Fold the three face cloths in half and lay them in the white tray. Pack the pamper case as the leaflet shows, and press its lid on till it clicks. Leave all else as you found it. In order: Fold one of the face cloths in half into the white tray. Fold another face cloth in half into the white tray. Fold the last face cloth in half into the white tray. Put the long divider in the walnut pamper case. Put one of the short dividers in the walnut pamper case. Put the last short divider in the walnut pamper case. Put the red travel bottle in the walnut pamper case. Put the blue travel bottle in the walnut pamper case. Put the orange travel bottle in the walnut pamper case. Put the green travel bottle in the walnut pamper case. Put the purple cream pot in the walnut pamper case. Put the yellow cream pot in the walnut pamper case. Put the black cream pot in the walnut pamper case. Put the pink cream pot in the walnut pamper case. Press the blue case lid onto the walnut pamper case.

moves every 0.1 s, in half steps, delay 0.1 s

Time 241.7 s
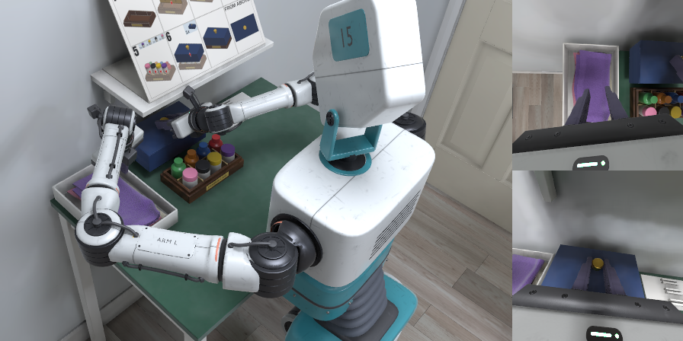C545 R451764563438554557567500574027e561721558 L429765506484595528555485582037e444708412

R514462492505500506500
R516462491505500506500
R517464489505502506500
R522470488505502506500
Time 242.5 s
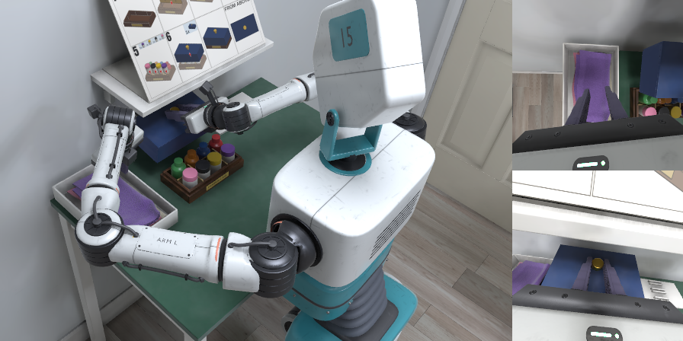C545 R461751558435546560567500574027e567718562 L429765506484595528555485582037e444708412

R535500481495500494500
R535504481493500493500
R535506479493500493500
R535504479493500493500
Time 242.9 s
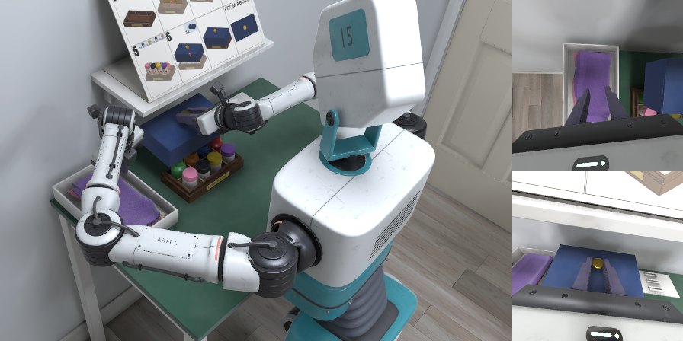C545 R469751554437552557567500574027e570717563 L429765506484595528555485582037e444708412

R533504477495500494500
R535506476497502494500
R533510477497502494500
R526516481496500496500
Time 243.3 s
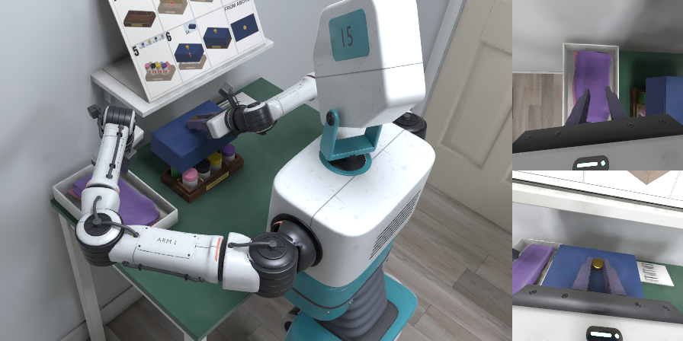C545 R476752548439557556568500574027e571717564 L429765506484595528555485582037e444708412

R519522485
R512528492499500499500
R503530497
R500524500
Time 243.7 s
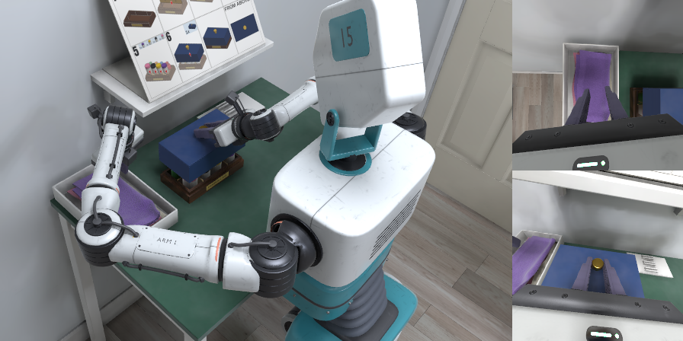C545 R480758546440559555568500574027e572719563 L429765506484595528555485582037e444708412

R500518500
R500514500
R500514500
R500514500
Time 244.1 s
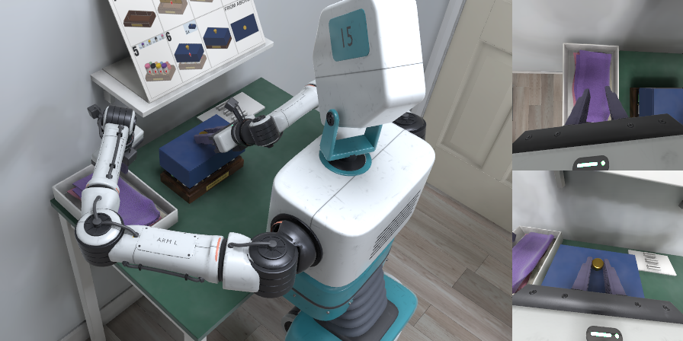C545 R480762546440559555568500574027e572721563 L429765506484595528555485582037e444708412

R500512500
R500512500
R500512500
R500508500
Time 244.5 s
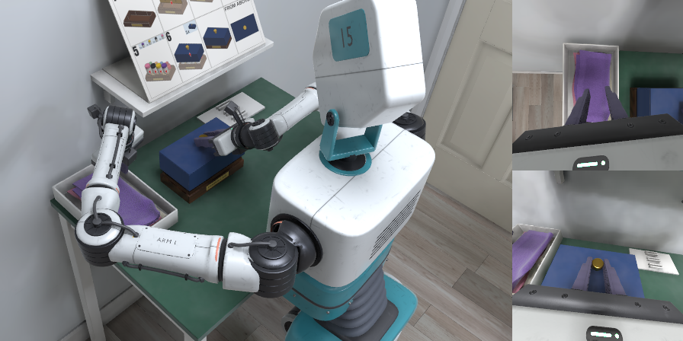C545 R480765546440559555568500574027e572723563 L429765506484595528555485582037e444708412

hold
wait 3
R500500500
R499502501
R499506501
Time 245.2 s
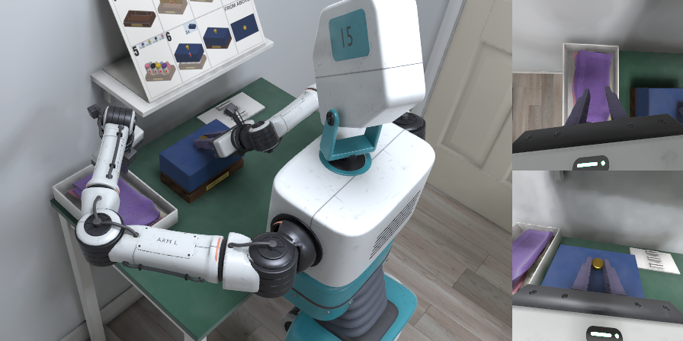C545 R480766546440559555568500574027e572723563 L429765506484595528555485582037e444708412

R500508500
R500508500
R500508500e504514499
R500508500e504514499
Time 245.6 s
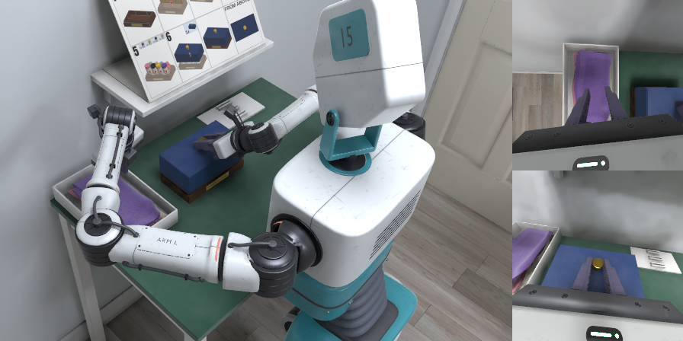C545 R480768546440559554567500574027e573725563 L429765506484595528555485582037e444708412

R501506501e503504500
R500506500
hold
hold
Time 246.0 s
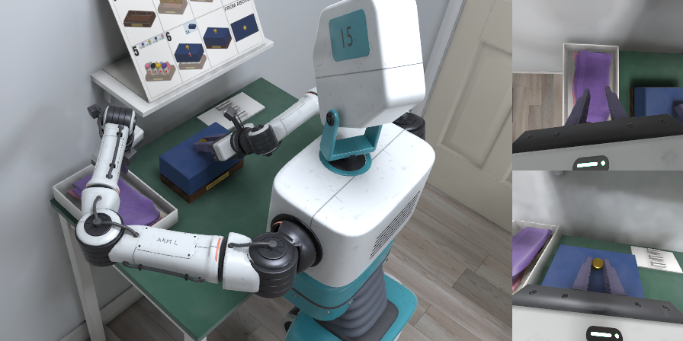C545 R480769546440559555568500574027e573725562 L429765506484595528555485582037e444708412

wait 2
R500502500
R500504500
R500506500
R500506500
